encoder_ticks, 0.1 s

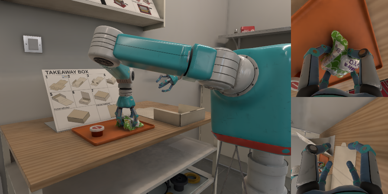R joints 86 46 -75 56 140 -41 144, 709 -137 147, 44 76 -49, -53 -22 -82, 60, tips 0 -37 123, 36 0 123, 0 36 123, -37 0 123. L joints 95 68 -97 102 -80 70 -23, 482 298 24, 1 0 -100, 30 -95 0, 37, tips 0 29 123, 36 0 123, 0 -21 123, -43 0 123. Torso joints 332. Base. Camera -218 758 275, 76 -63 -16, -64 -77 0
3023,2572,1194,2680,3643,1583,3683,60,0,-37,123,36,0,123,0,36,123,-37,0,123,3128,2826,941,3207,1138,2841,1787,37,0,29,123,36,0,123,0,-21,123,-43,0,123,332,0,0,2048

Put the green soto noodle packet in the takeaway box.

3023,2572,1194,2680,3643,1584,3684,60,0,-36,123,36,0,123,0,37,124,-37,0,123,3134,2830,944,3210,1142,2848,1786,34,0,27,123,34,0,123,0,-20,123,-40,0,123,332,0,0,2048
